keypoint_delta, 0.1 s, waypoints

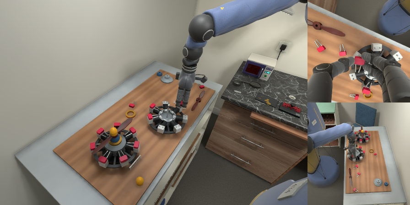R 162 550 635, -1 100 1, -27 1 -96, 18, tips 0 -22 176, 15 16 177, -15 22 178. Base. Camera 672, 3 66 75, 100 -4 0

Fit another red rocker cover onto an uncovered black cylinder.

R508501457495501486507500512t500508497i500496498m500491497 B500500500
